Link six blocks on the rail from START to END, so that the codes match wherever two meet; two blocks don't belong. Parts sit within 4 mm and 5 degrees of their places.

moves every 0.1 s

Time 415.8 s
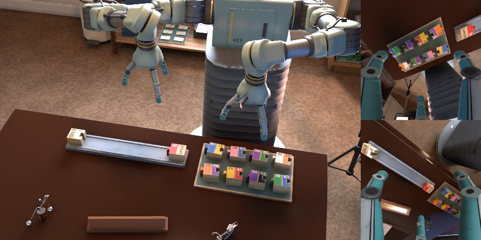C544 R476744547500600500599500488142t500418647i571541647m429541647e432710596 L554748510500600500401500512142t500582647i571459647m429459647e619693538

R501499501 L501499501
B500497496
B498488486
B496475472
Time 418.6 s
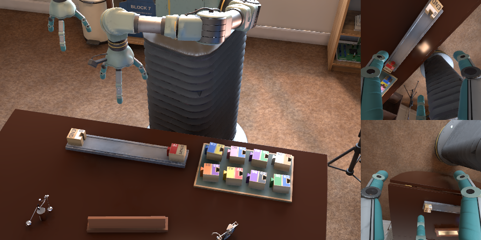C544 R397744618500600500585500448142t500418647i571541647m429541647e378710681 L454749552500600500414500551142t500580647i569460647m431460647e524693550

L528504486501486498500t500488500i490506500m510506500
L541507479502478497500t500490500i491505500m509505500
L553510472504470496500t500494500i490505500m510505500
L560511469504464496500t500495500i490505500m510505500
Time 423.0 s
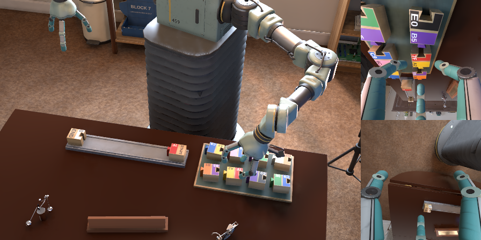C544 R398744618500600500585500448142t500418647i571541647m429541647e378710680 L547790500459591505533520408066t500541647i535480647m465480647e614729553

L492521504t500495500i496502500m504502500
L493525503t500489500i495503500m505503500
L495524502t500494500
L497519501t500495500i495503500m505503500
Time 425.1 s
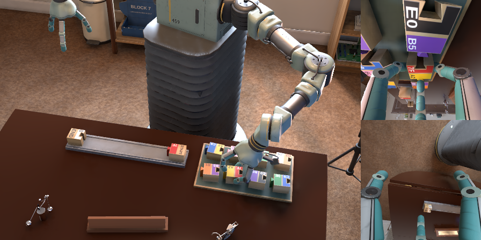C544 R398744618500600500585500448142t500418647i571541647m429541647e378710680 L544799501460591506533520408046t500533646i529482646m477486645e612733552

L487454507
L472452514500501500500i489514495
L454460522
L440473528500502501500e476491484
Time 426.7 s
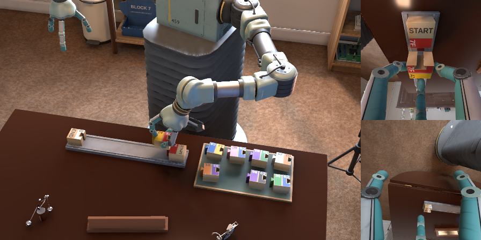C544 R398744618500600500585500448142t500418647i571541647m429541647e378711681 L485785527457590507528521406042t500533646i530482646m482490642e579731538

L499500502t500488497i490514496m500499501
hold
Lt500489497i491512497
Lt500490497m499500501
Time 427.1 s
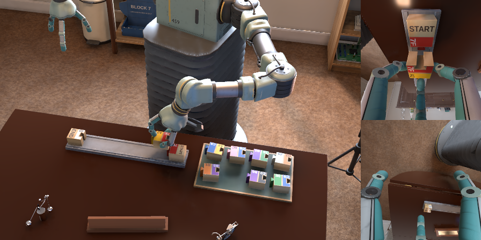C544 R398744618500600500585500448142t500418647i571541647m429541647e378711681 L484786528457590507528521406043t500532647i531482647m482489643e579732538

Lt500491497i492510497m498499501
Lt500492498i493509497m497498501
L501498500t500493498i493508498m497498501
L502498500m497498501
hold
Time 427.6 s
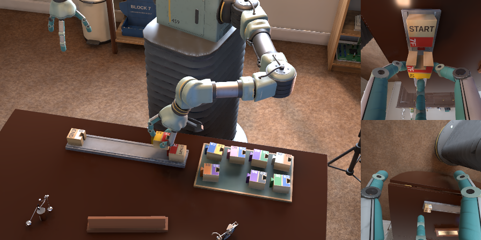C544 R398744618500600500585500448142t500418647i571541647m429541647e378711681 L484786527457590507528521406046t500532647i531482647m478487645e579732538

Lm499500500
hold
Lt500492498i491509497m501501499
hold
hold
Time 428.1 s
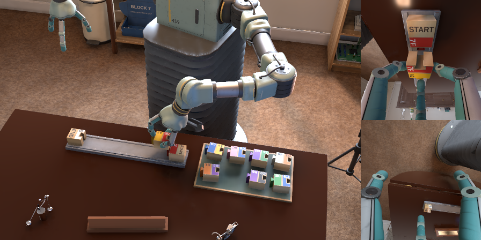C544 R398744618500600500585500448142t500418647i571541647m429541647e378711681 L485786527457590507528521406046t500532647i531481647m478488644e579732538

Lm501500500
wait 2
L500501500
L500503500501500500500
L500504499502500500500
L500503499t500493498i492509497m499500500
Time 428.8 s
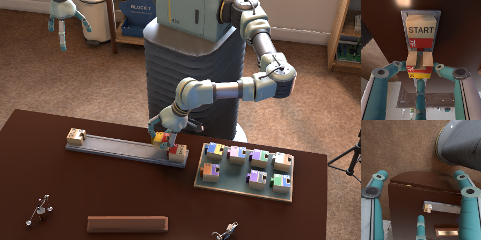C544 R398744618500600500585500448142t500418647i571541647m429541647e378711681 L484787527457590508528521406045t500532647i531481647m479488644e579732538

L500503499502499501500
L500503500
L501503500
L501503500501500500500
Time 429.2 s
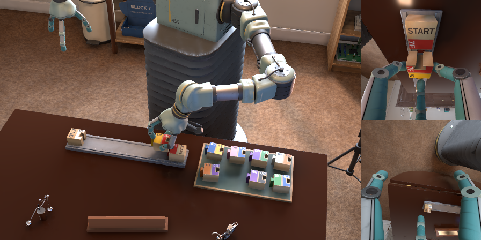C544 R398744618500600500585500448142t500418647i571541647m429541647e378711681 L484788527457590509528523407046t500532647i531481647m478488644e578733538

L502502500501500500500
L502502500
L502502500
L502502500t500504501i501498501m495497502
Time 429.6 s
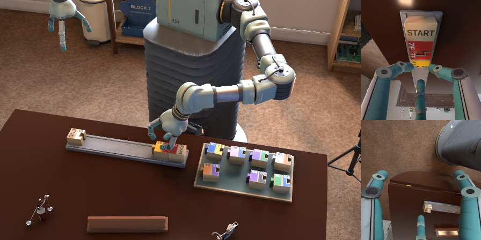C544 R398744618500600500585500448142t500418647i571541647m429541647e378711681 L485789527457590510528524407036t500526645i525488645m478488644e579734538

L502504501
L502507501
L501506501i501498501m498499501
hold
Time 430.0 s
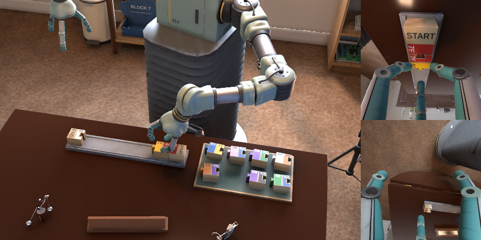C544 R398744618500600500585500448142t500418647i571541647m429541647e378711681 L485791527457590510528524407045t500531646i527485646m474485646e579735538

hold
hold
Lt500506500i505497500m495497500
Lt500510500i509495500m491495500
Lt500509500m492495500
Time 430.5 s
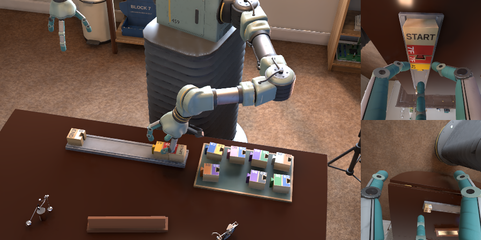C544 R398744618500600500585500448142t500418647i571541647m429541647e378711681 L485791526457590510528524407056t500536646i531482647m469482647e579735538

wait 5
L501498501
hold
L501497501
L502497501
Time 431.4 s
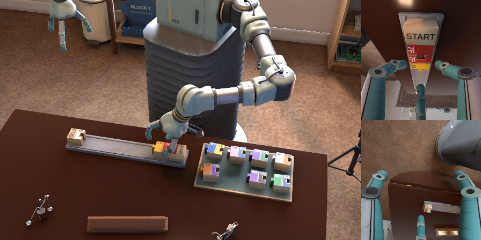C544 R398744618500600500585500448142t500418647i571541647m429541647e378711681 L485791527457590510528524407066t500541646i536480647m464479647e579735538

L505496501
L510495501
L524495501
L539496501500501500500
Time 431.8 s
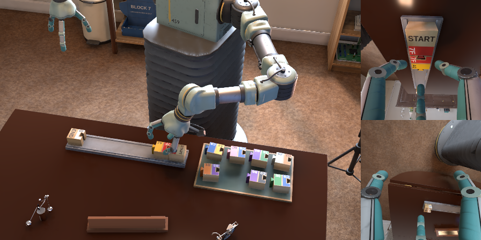C544 R398744618500600500585500448142t500418647i571541647m429541647e378711681 L487790527457590510528524407066t500541646i536480647m464479647e581734538

L558498502499503499500
L571499502499505498500
L579499502498507498500
L581499502498507498500
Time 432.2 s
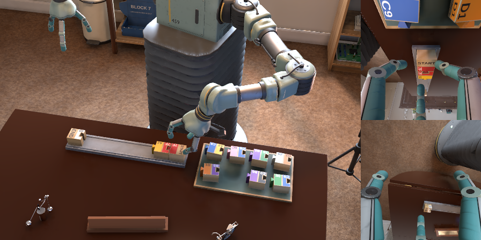C544 R398744618500600500585500448142t500418647i571541647m429541647e378711681 L506790527458590510525522406066t500541646i536480647m464479647e597733544

L575500503498507498500
L565501503499505498500
L549501502
L534501502500502499500
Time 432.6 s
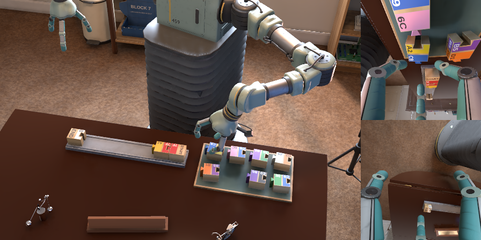C544 R398744618500600500585500448142t500418647i571541647m429541647e378711680 L528790527460591511520520404066t500541646i536480647m464479647e614731553

L519500501
hold
L503499501
hold
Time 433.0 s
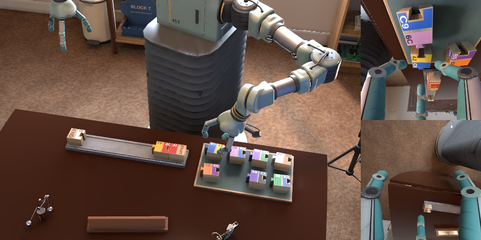C544 R398744618500600500585500448142t500418647i571541647m429541647e378711680 L533791527461591512519520404066t500541646i536480647m464479647e617731555

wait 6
L499499501
hold
hold
hold
hold
L500501501
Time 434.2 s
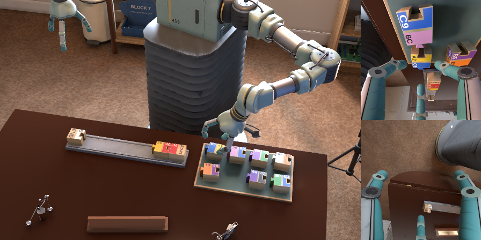C544 R398744618500600500585500448142t500418647i571541647m429541647e378711680 L532791527461591512519520404066t500541646i536480647m464479647e616731555

L499505501
L497513502
L496519502t500496500i496502500m504502500
L495521503t500493500i494503500m506504500
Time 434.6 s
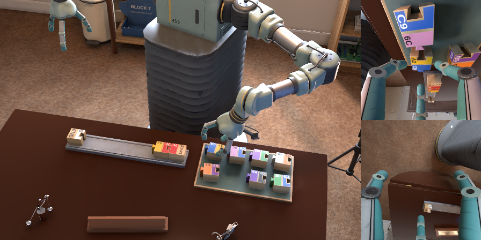C544 R398744618500600500585500448142t500418647i571541647m429541647e378711680 L531794528461591512519521404065t500540646i535480647m465480647e616732554

L495519502t500496500i494503499m505503499
L496515502t500498500i497501500m502501500
L497511502t500501500i500501500m504502500
Lt500495499i495504499m505503499
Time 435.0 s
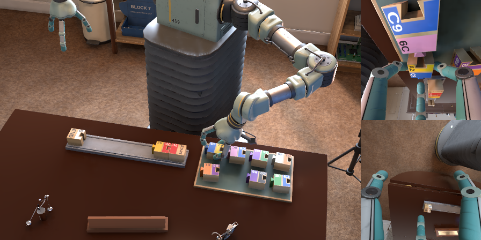C544 R398744618500600500585500448142t500418647i571541647m429541647e378711680 L530800528461591512519521404055t500536646i531482647m470483646e614734554

Lt500490497i488508496m511507496
L500500501t500486496i483510494m515509494
Lm511506496
Lt500487497i484512494m511506497
